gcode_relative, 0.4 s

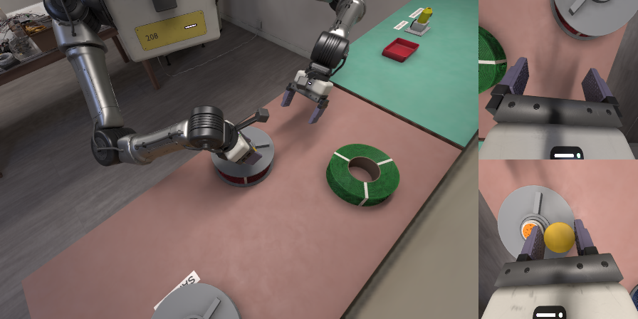R 496 71 136, -5 54 -84, 100 10 1, 51. L 427 267 140, 17 -46 -87, -94 -34 0, 94. Base. Camera 842 -57 632, -55 15 -82, 38 92 -8

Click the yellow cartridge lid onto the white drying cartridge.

T1 G91 G1 X-56.6 Y5.5 Z-15.2 A0.0 B-0.4 C7.2 S39.9
